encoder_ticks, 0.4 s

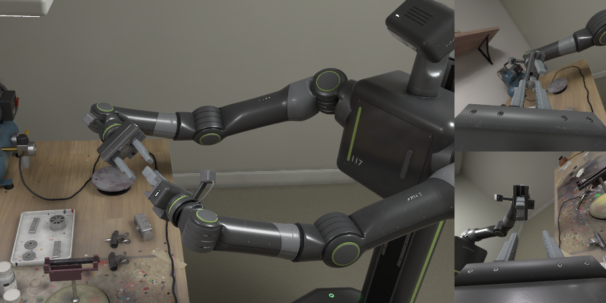R joints 54 40 42 113 -107 143, 641 -307 210, 0 99 -16, 74 -11 -66, 46. L joints 67 -13 41 89 -67 -116, 650 -227 238, -3 -100 3, -77 0 -64, 17. Torso joints 597. Camera 1089 580 858, -53 -67 -51, -81 58 8
2663,2501,2531,3334,827,3676,46,2807,1905,2512,3056,1290,729,17,597

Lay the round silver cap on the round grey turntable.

2637,2468,2633,3410,925,3843,46,2807,1904,2512,3056,1290,729,11,597
